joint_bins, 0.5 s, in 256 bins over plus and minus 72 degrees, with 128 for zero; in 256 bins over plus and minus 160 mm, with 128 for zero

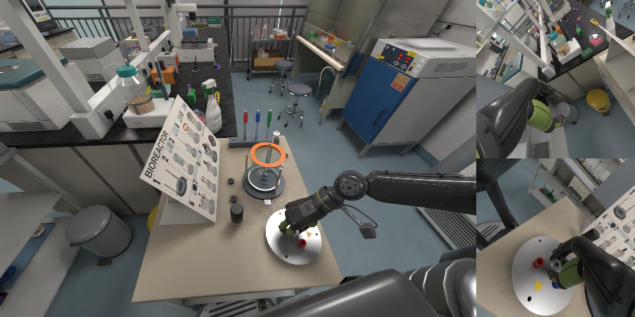R joints 92 87 -124 131 103 -42 -61, 253 -244 40, -1 0 -100, 4 100 0, 18, tips 15 31 124, 24 64 125, 5 64 125, -10 42 56, -22 42 51. L joints 94 68 -42 102 81 -109 27, 424 385 425, 0 1 -100, -100 0 0, 32, tips 15 -23 124, 21 -71 125, 4 -70 125, -12 -71 121, -27 -72 109. Torso joints 462. Base. Head -15 46. Camera 100 -21 582, 67 -18 -72, -26 -97 0

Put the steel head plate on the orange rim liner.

130 130 131 130 129 125 132 8 128 128 128 128 128 128 128 128 128 128 128 128 128 128 128 128 128 128 128 128 128 128 85 128 128 128 128 128 128 128 128 128 128 128 128 128 128 128 128 128 128 128 128 128
